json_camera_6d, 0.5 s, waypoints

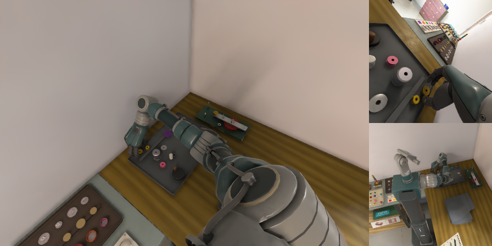R -206 122 760, -13 64 75, -41 66 -63, 35, tips 15 22 125, 24 72 125, 6 72 125, -10 40 66, -22 39 60. Base. Head -46 48. Camera 683, 0 -67 -75
{"arm": {"position": [-0.206, 0.122, 0.760], "rotation": [0.904, 0.390, -0.175, -0.407, 0.658, -0.634], "gripper": 0.035, "thumb": [0.015, 0.022, 0.125], "index": [0.024, 0.072, 0.125], "middle": [0.006, 0.072, 0.125], "ring": [-0.010, 0.040, 0.066], "little": [-0.022, 0.039, 0.060]}, "base": [0.000, 0.000, 0.000], "head": [-0.797, 0.838]}

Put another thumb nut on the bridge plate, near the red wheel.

{"arm": {"position": [-0.206, 0.132, 0.775], "rotation": [0.904, 0.391, -0.175, -0.408, 0.658, -0.633], "gripper": 0.035, "thumb": [0.015, 0.022, 0.125], "index": [0.024, 0.072, 0.125], "middle": [0.006, 0.072, 0.125], "ring": [-0.010, 0.040, 0.066], "little": [-0.022, 0.039, 0.060]}, "base": [0.000, 0.000, 0.000], "head": [-0.797, 0.838]}
